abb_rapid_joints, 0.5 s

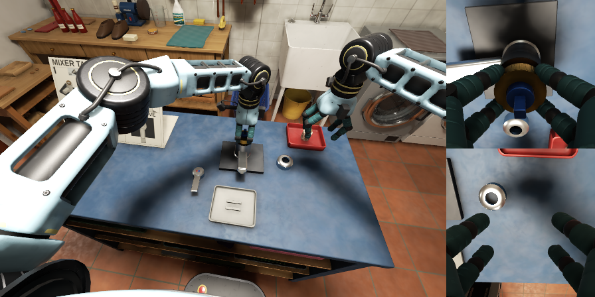R joints 96 39 -92 80 -86 92 -52, 550 -212 1041, 0 0 -100, 5 -100 0, 57, tips 18 -37 131, 19 37 132, -19 37 131, -19 -36 131. L joints 99 1 -114 54 -68 77 47, 560 5 974, -1 0 -100, 100 -2 -1, 27, tips 20 20 129, 19 -23 130, -19 -22 130, -19 21 130. Torso joints 738. Base. Head 9 51. Camera 131 9 1432, 62 10 -78, 16 -99 0
T_ROB_R: MoveAbsJ [96.1,39.4,-92.2,80.3,-85.7,92.4,-51.8], vmax, fine, tool0;
T_ROB_R: g_MoveTo 57.3;
T_ROB_R: Set_thumb [18.4,-36.6,131.4];
T_ROB_R: Set_index [18.6,36.9,131.6];
T_ROB_R: Set_middle [-18.6,36.6,130.9];
T_ROB_R: Set_ring [-18.6,-36.5,131.2];
T_ROB_L: MoveAbsJ [99.0,0.7,-114.1,53.9,-67.6,76.8,47.2], vmax, fine, tool0;
T_ROB_L: g_MoveTo 26.6;
T_ROB_L: Set_thumb [20.1,20.2,129.1];
T_ROB_L: Set_index [18.6,-22.5,130.1];
T_ROB_L: Set_middle [-18.6,-21.6,130.3];
T_ROB_L: Set_ring [-18.6,21.3,130.0];
Set_torso [737.6];
Set_base [0.0,0.0,0.0];
Set_head [8.9,51.0];

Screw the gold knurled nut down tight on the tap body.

T_ROB_R: g_MoveTo 57.5;
T_ROB_R: Set_thumb [18.4,-36.8,131.4];
T_ROB_R: Set_index [18.6,37.3,131.6];
T_ROB_R: Set_middle [-18.6,37.0,131.0];
T_ROB_R: Set_ring [-18.6,-36.9,131.2];
T_ROB_L: MoveAbsJ [96.3,1.5,-108.7,53.7,-73.3,79.3,-23.0], vmax, fine, tool0;
T_ROB_L: g_MoveTo 11.5;
T_ROB_L: Set_thumb [18.7,-5.0,116.5];
T_ROB_L: Set_index [18.6,19.3,104.8];
T_ROB_L: Set_middle [-18.6,19.3,105.3];
T_ROB_L: Set_ring [-18.6,-19.3,104.8];
Set_base [-0.1,0.0,0.0];
